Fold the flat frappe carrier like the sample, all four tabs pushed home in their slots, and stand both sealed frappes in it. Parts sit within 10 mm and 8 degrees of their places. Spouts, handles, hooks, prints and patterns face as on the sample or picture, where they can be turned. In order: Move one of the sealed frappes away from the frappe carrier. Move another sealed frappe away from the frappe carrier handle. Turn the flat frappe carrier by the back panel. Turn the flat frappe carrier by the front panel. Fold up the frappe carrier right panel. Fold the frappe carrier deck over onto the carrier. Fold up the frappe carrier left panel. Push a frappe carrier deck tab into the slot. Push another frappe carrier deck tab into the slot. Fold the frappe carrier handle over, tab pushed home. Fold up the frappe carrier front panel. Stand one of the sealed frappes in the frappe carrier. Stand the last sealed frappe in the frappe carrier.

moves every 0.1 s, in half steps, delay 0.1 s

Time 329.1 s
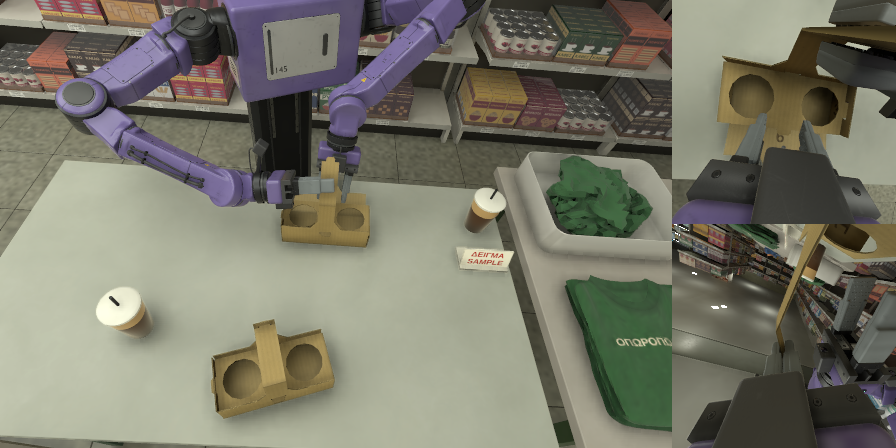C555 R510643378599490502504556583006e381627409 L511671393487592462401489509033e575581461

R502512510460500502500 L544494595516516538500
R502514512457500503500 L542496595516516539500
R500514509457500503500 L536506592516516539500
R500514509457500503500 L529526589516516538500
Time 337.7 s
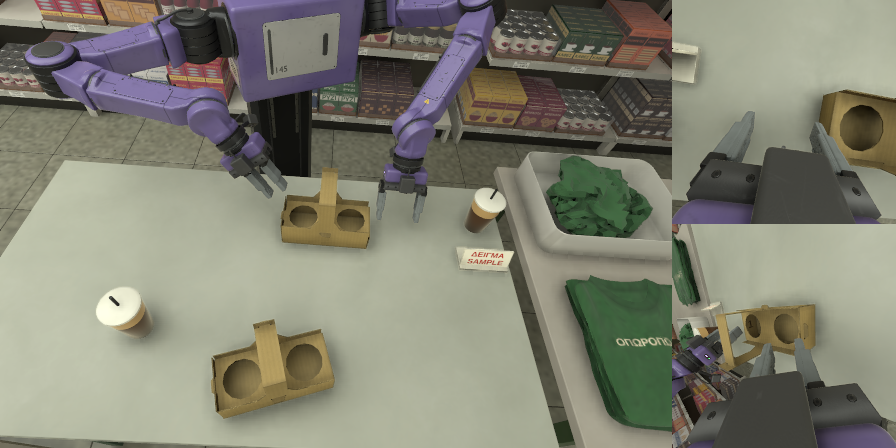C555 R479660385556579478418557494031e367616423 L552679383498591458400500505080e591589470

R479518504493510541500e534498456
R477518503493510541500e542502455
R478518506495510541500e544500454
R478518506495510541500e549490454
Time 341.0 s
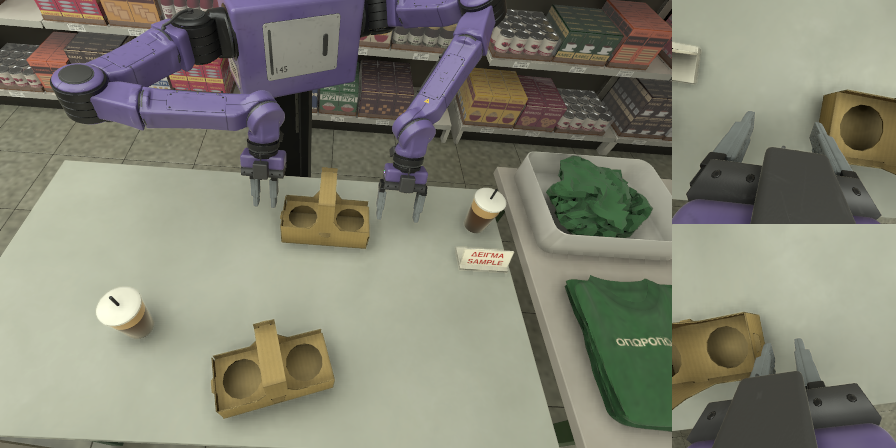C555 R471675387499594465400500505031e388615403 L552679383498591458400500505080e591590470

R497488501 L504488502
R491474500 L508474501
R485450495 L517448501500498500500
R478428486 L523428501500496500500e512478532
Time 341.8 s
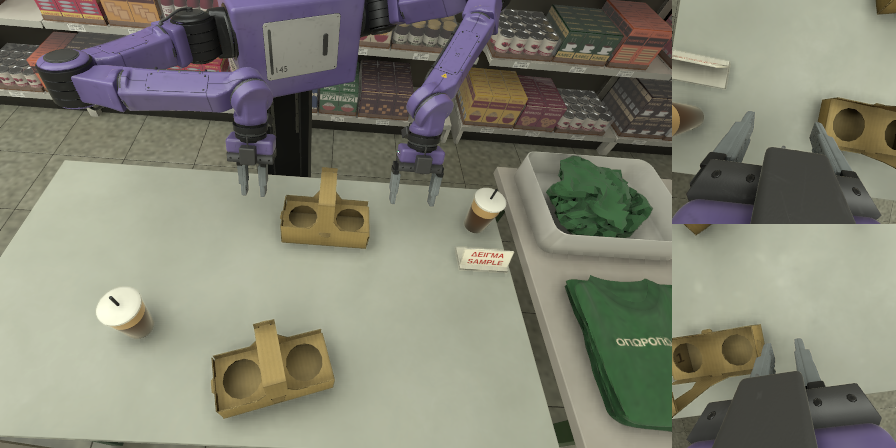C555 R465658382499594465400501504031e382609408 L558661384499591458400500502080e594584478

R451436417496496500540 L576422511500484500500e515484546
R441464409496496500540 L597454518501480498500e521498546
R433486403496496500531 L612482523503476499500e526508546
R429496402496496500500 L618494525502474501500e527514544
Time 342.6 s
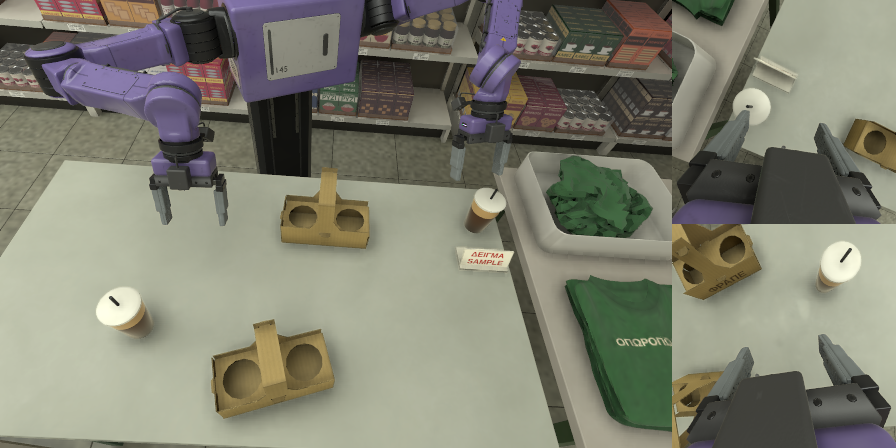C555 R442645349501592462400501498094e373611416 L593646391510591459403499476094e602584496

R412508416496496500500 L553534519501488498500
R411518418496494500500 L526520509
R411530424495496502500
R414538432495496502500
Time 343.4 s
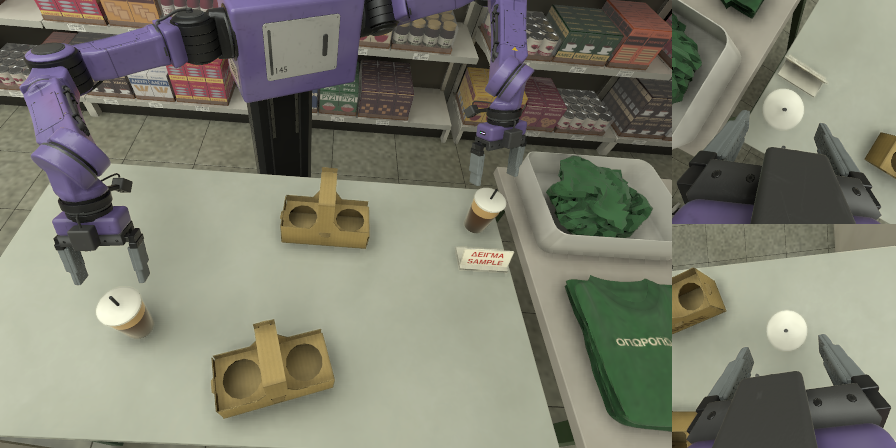C555 R412652322503591458400500493094e371613418 L605652395514591460406500467094e605587499

R500500500
hold
hold
R502510494 L502510496
R502522490 L504522491
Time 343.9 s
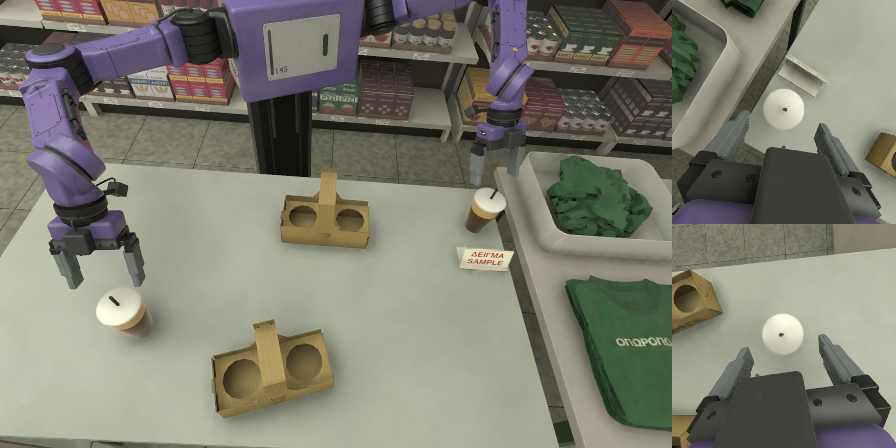C555 R411653322503591458400500493094e371613418 L605653395514591460406500467094e605587499

R504540482 L505540483
R505552478 L506552476
R504556476 L509556475
R503550477 L507552479
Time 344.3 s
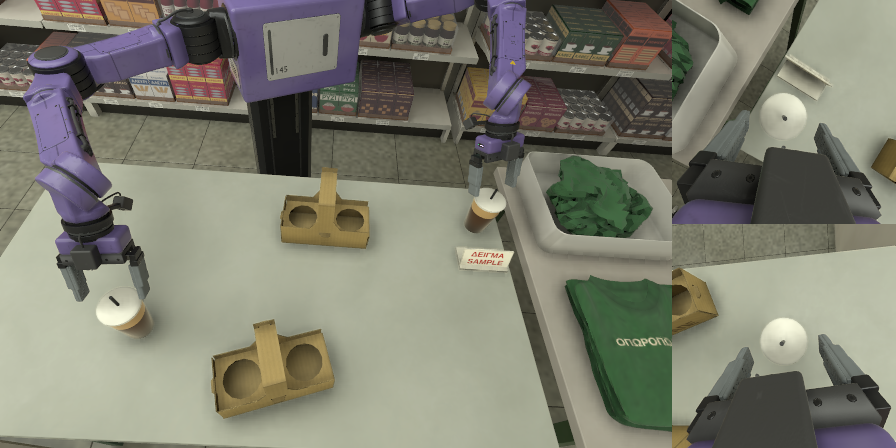C555 R412661318503591458400500493094e372614416 L606660392514591461406500467094e604588495

R502540481 L507542483e501520478
R501530487 L506532487
R501518492e504512495 L503518493e501510492
hold
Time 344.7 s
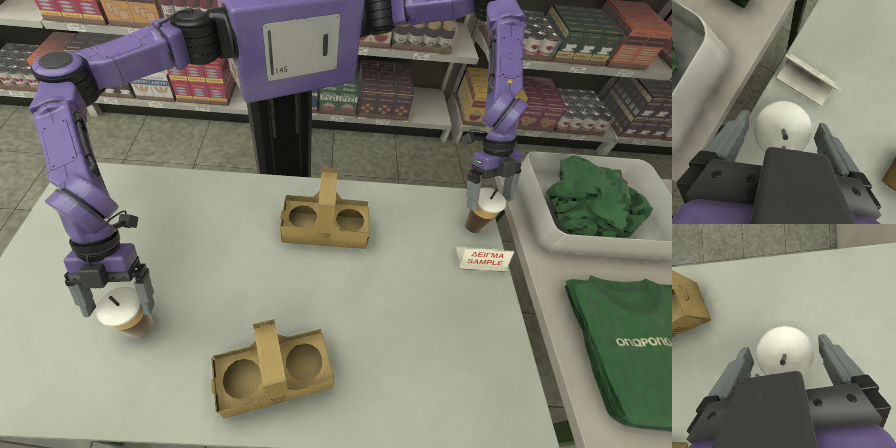C555 R413668315503591458400500493094e375615414 L608668389514591461406500467094e604592490

hold
L500500500
hold
R500500500500500500477 L501500498500500500477
hold
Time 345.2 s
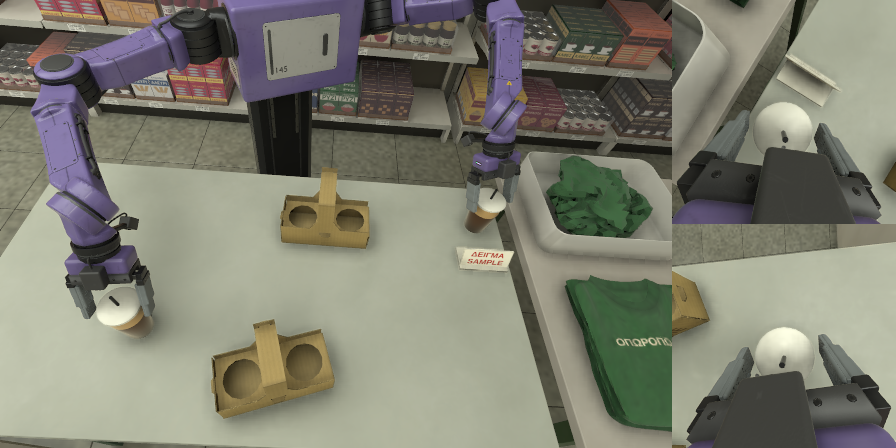C555 R412668314503591458400500493094e375616413 L608669389514591460406500467094e604592490

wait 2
R500498500 L499498502
R500496500500500500494 L499496502500500500495
R500484500 L500484500
R499464502 L500464500
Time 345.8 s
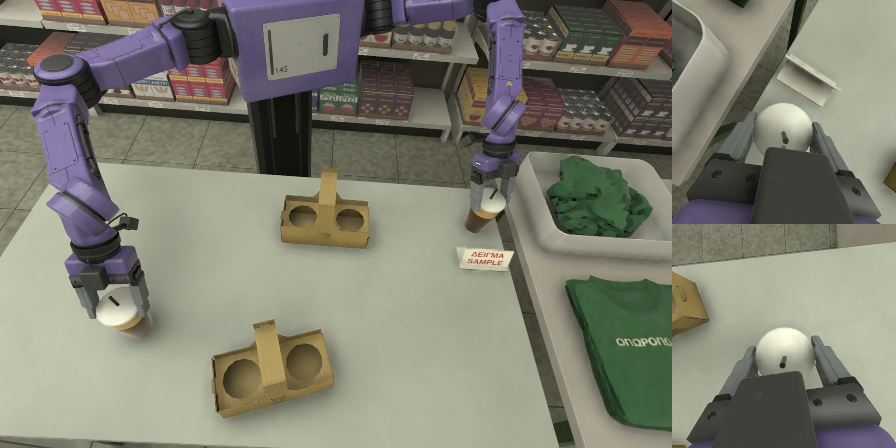C555 R412668314503591458400500493075e375616413 L608668388514591460406500467075e604592490

R499454502 L500454500
R499456502 L499456502
R500470500 L499470502
R502486501 L500484500
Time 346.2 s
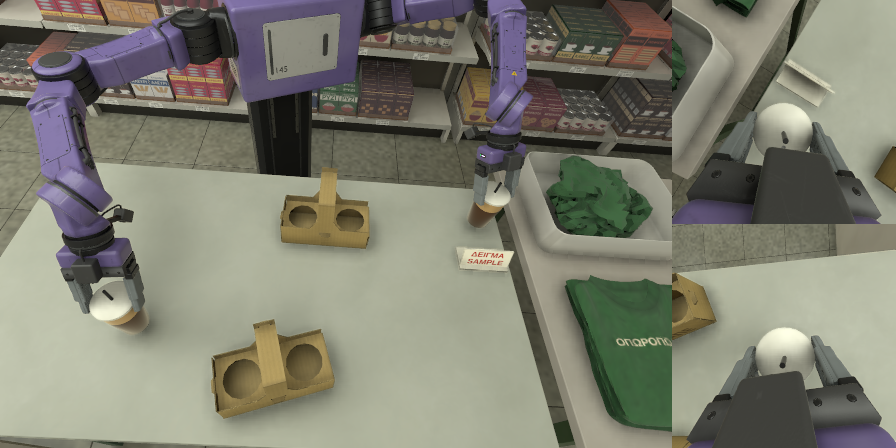C555 R412661314503591458400500493075e375615414 L607662388514591460406500467075e604590491

hold
hold
hold
R514496508500494500500 L490498498500506500500
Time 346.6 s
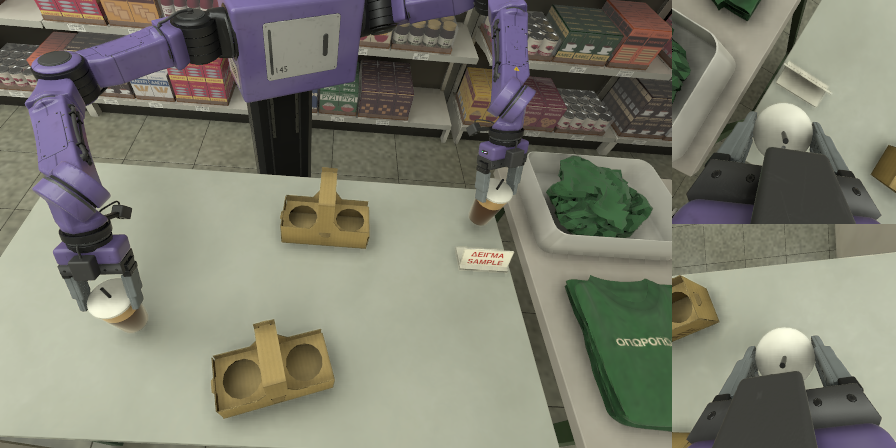C555 R413660314503591458400500493075e375615413 L608660388514591460406500467075e603589491

R533494519500488500500 L478496495500512500500
R562490533500478500500 L458492491500524500500e503508499
R585488546500470500500 L445490487500532500500
R601486555500464500500 L437488485499540502500
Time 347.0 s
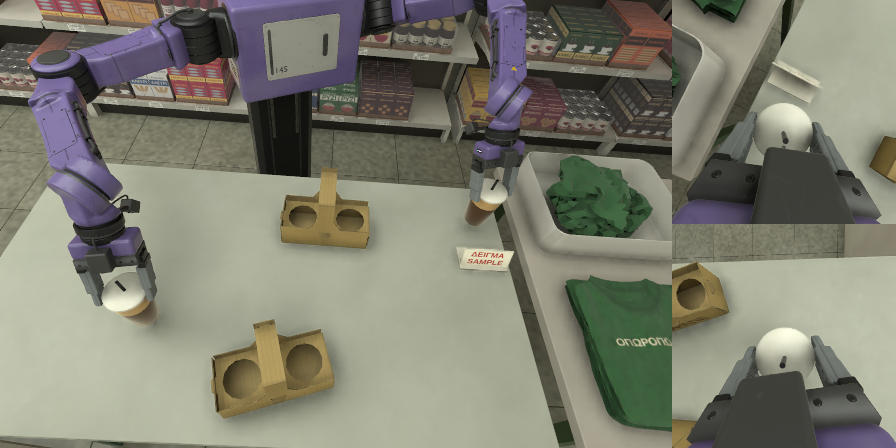C555 R420659318507591458401500483075e375614414 L602659387510591459403501477075e603589491

R604484561501462498500 L433488484499542502500
R600484565501460498500 L430488485499542502500
R599484569501460498500 L429488487500542500500
R598486571500460500500e505502493 L430488489500542500500
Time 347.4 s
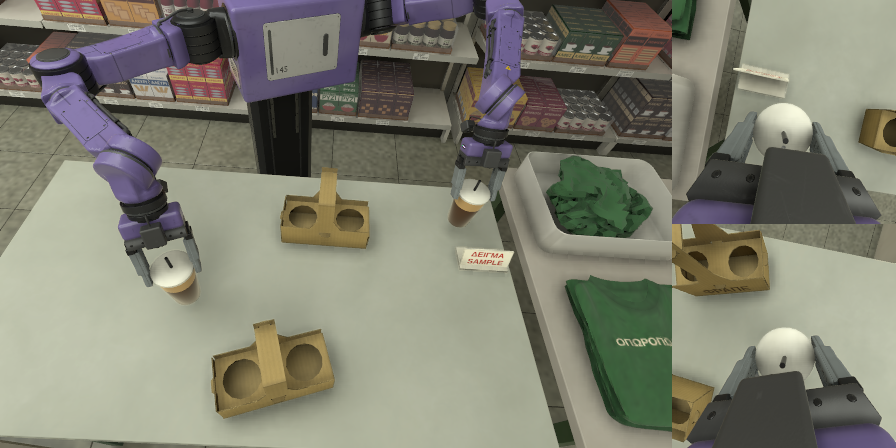C555 R439656330517591461409500459075e374613414 L590657384498591458400500504075e603590489

R597484573500460500500e512504488 L430488491500542500500
R595484576500460500500 L430488489500540500500
R593484578501460498500 L430488489500540500500e494512478
R589484582501458498500 L432488492499542502500
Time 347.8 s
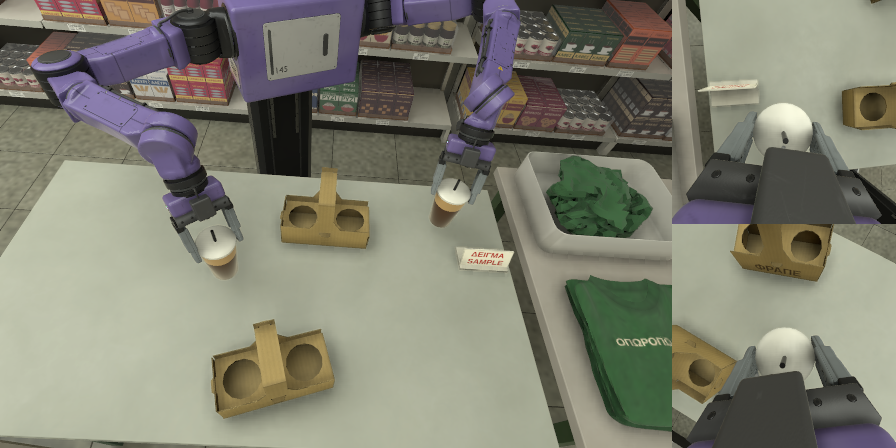C555 R457653344526591467422499437075e376614413 L576655382487591460405500531075e602591485

R583484584500458500500 L431488494499542502500
R582484588500458500500 L431488494497542501500
R579484589502458501500 L430488496498542499500
R576484590503458499500e527496479 L432488496500542500500
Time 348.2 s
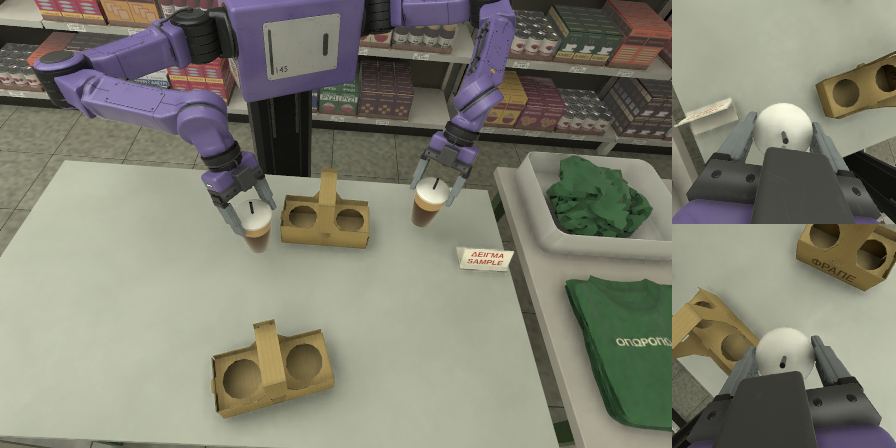C555 R473651360534591475442499419075e379612410 L563653380476591465417500556075e600593480

R573482588500458500500e527496479 L431488498500542500500
R565486587500460500500e527500479 L431488498500540500500
R555484579500464500500 L430488500500540500500
R538490558501474498500 L430488500500542500500e477508464
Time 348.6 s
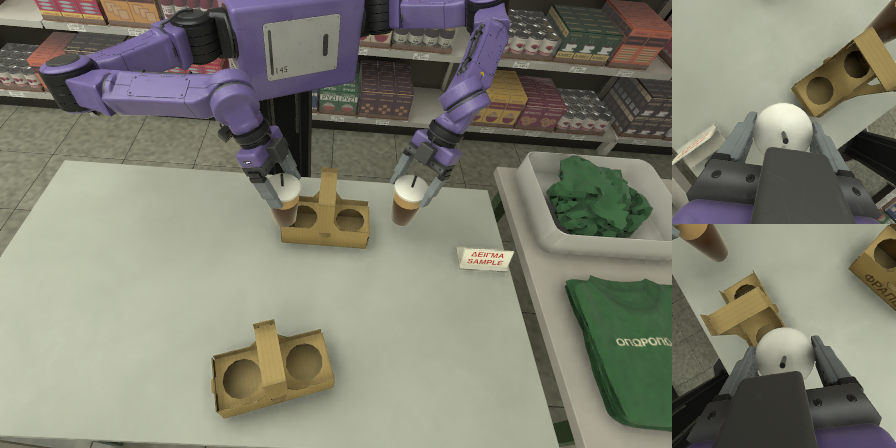C555 R487648376539591485466499406075e384611406 L550651380468591473435500576075e597594475

R522494534501486498500 L430488500500542500500e474512465
L429490502500540500500e472512464
R503498503500498500500 L431488503499540502500
L432488505499540502500
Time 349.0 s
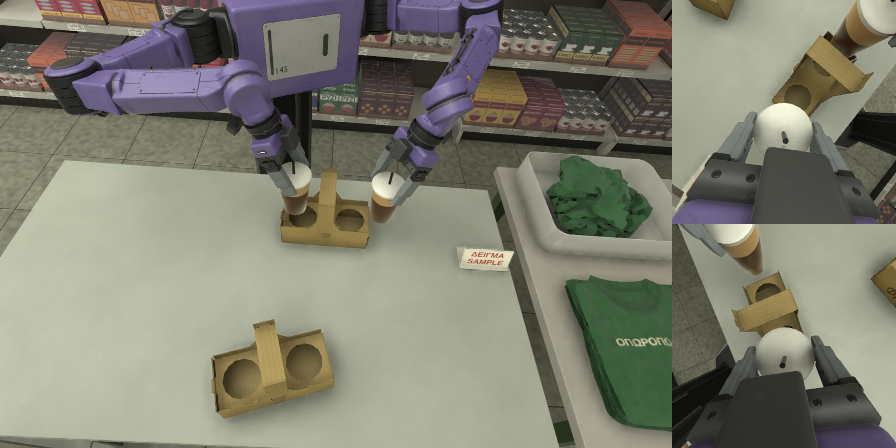C555 R491647382541591489474500403075e387611404 L537649380462591482458500591075e592595468

L437488505499540502500
L450490504500530500500
L463494504500522500500
L481496503
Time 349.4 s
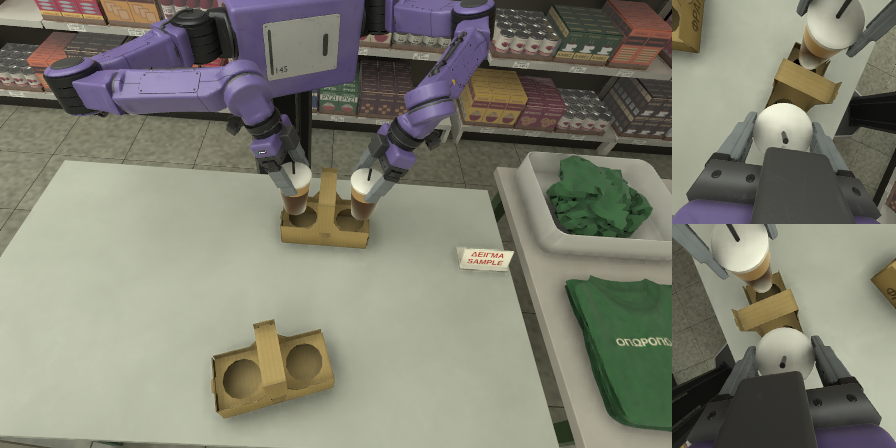C555 R491647382541591489475500403075e387611404 L526647381458591492480500598075e586596461

hold
hold
hold
R504502500 L495502502
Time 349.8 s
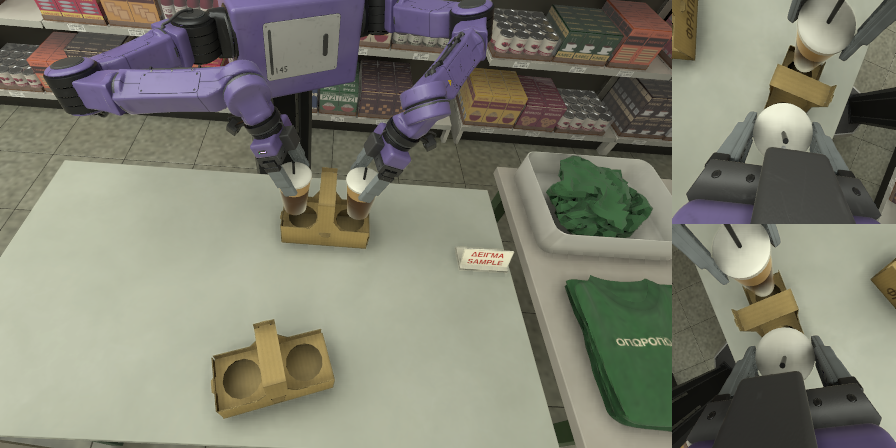C555 R491647382541591489475500403075e387611404 L524647381458591493483500599075e584596460

R511508500 L488510502
R514524502 L484524502500502500500
R515538500 L484538502
R511552500 L491550500e501526492
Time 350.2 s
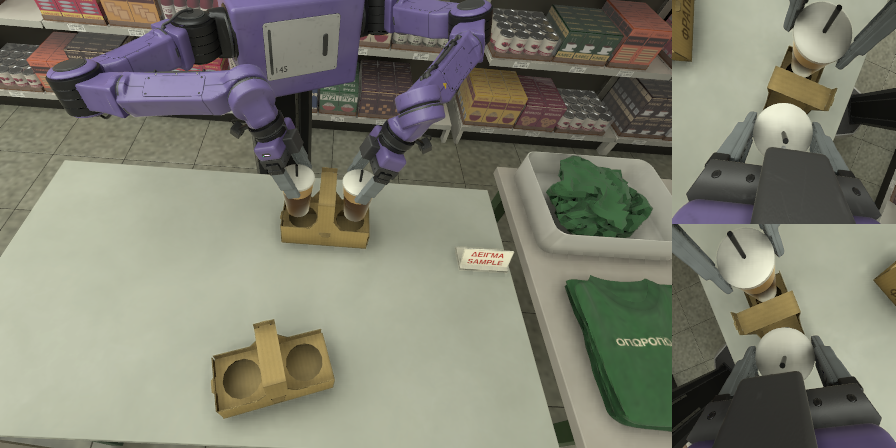C555 R493650382541591489475500403075e388612403 L522650381458591493484500599075e584597460

R506556501500502500500 L496558500e503530493
R504560502 L497560501e504530495
R504556502 L495556502e501526494
R504548502 L495546502e502522496
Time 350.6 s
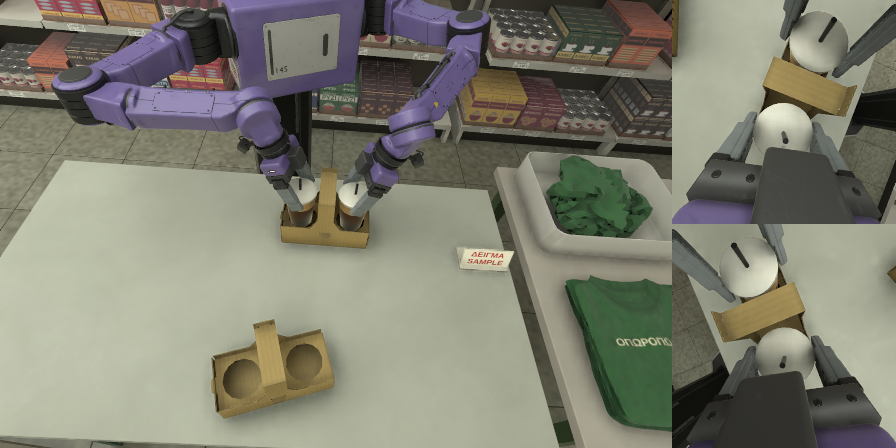C555 R494661382541591489474500403075e389615402 L521661381458591493484500599075e584602458

R502538501 L496538500
R502524501 L497526501
R502514501 L499516502
R502506501
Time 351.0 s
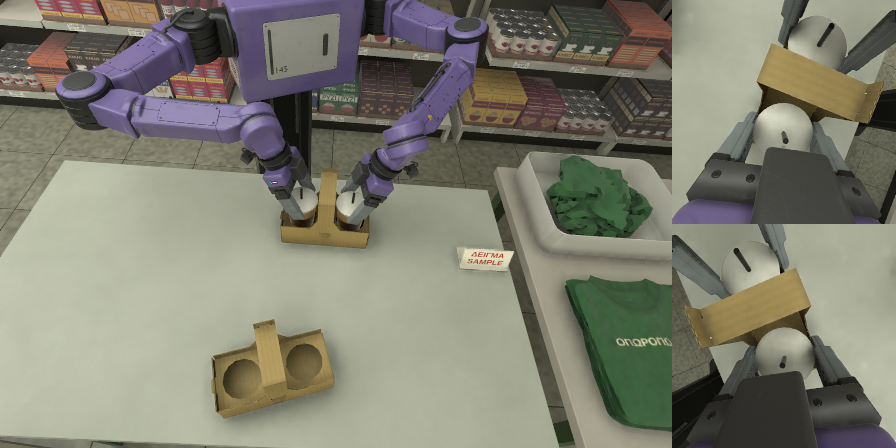C555 R495667382541591489474500403075e389618402 L520668381458591493484500599075e584605457

hold
hold
hold
R499500502500500500511 L500500500500500500511
hold
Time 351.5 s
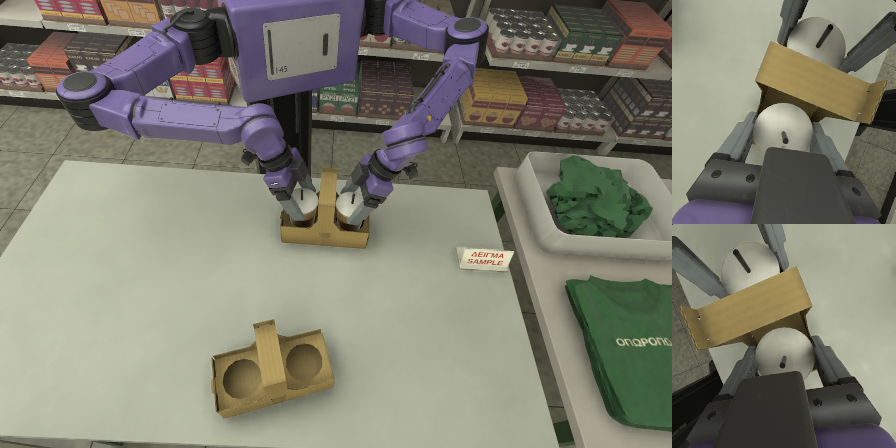C555 R495668382541591489474500403075e390618402 L520668381458591493484500599075e584606457

hold
R500500500
R500498500
R498496499 L500498500
R495488502 L506488501
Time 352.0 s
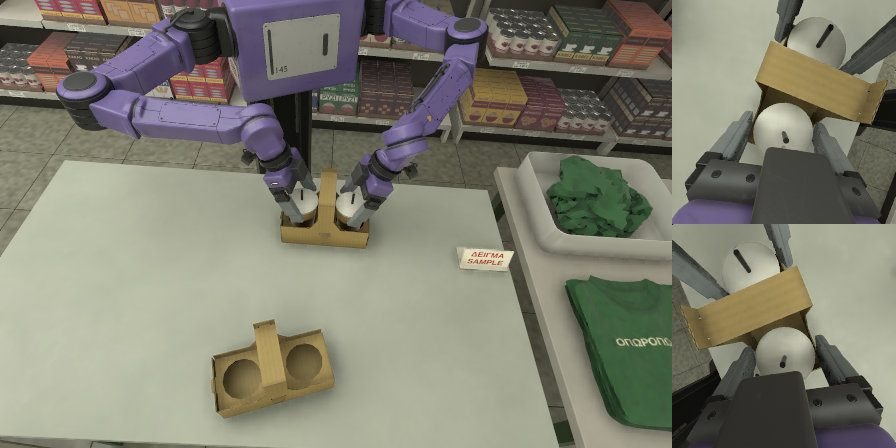C555 R495668382541591489474500403086e390618402 L520668381458591493484500599086e584606457

R488474503 L512472503
R481456505 L520454504
R477440507 L524440504
R474428509 L525430507
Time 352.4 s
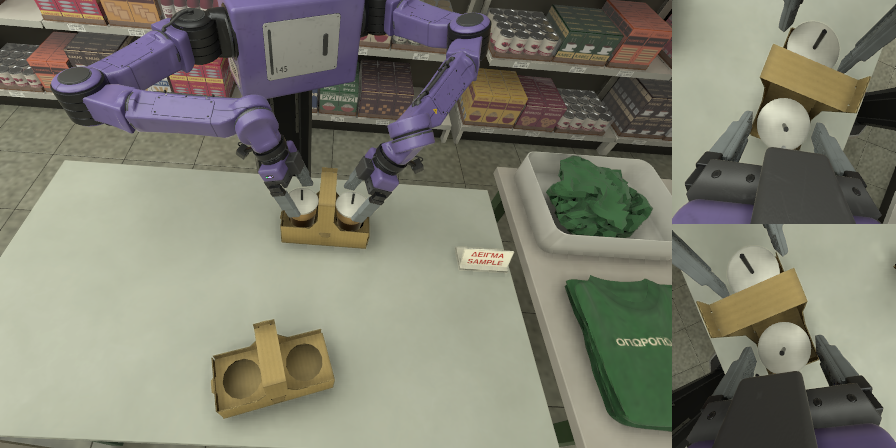C555 R492662383541591489474500403086e388616403 L523662382458591493484500599086e585603458

R473424508 L526424509e512472518
R458428510 L532426523
R438434517 L541434546
R419444521500500500508 L548444569500500500508
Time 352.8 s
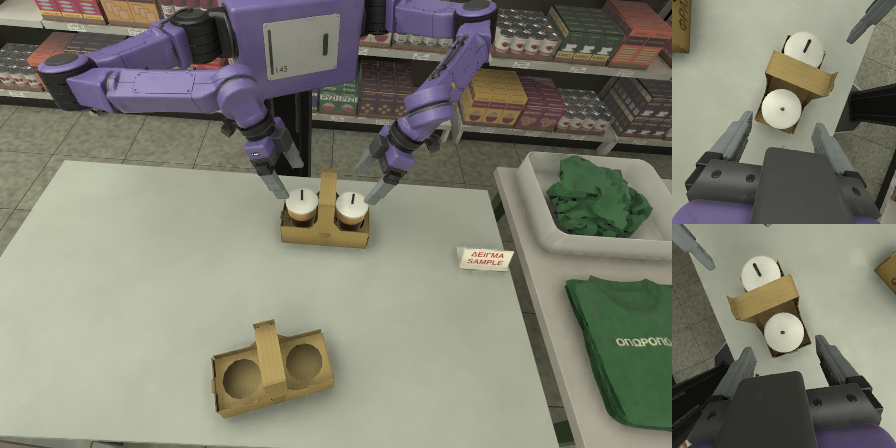C555 R486648385541591489474500403086e383611407 L528648384458590493484500599086e588598462

R406452525 L554450582
R413462523 L547462577
R433474519 L535474559e533496554
R460486511 L522486536e520502530
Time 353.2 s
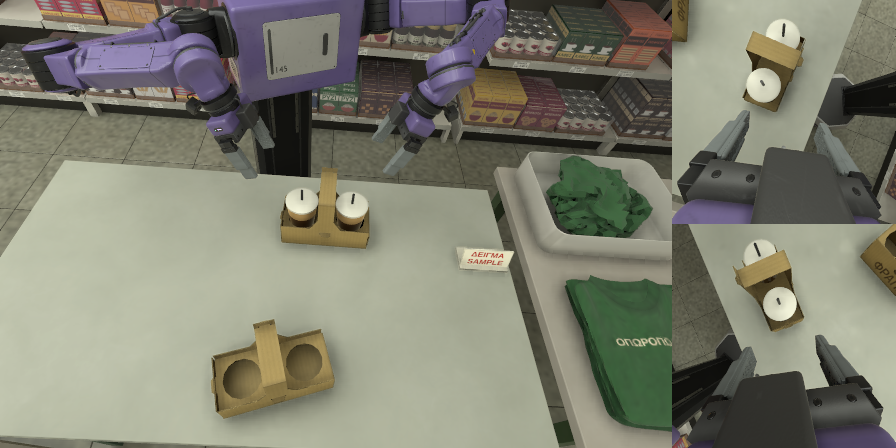C555 R470639389542590488474499403086e370611419 L538640398458590492484501599094e597593476

R481496503
hold
hold
hold
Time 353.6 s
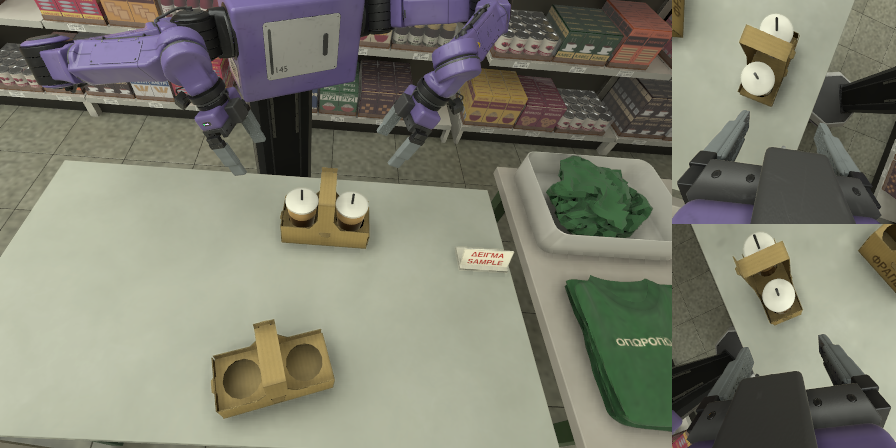C555 R466638390541590489474500403094e367611423 L540638401458590493484500599094e600593480

hold
hold
hold
hold
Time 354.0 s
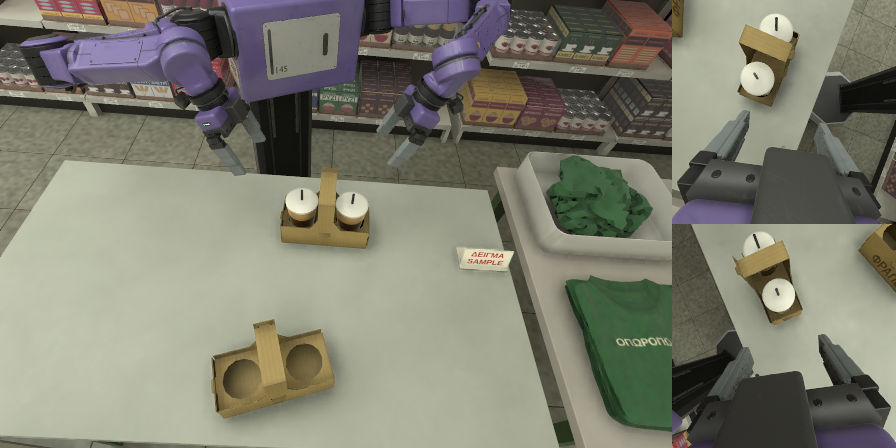C555 R466638390541591489474500403094e367611423 L539638401458590493484500599094e600593480

hold
hold
hold
hold
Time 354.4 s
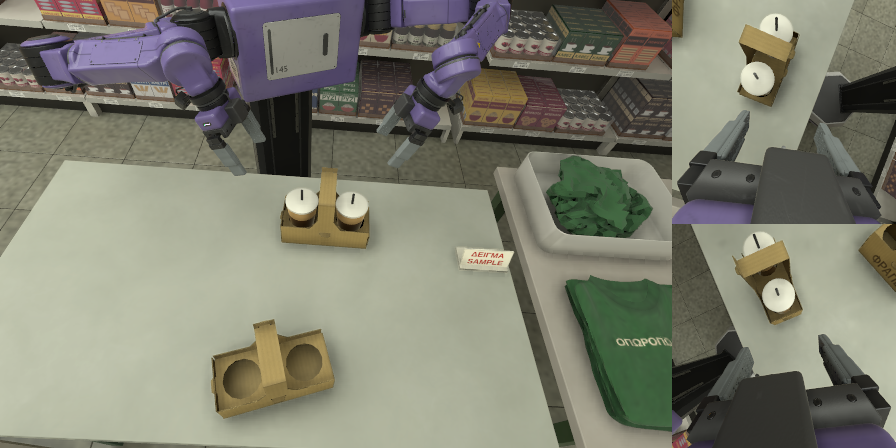C555 R466639390541591489474500403094e367611423 L539638401458590493484500599094e600593480

done
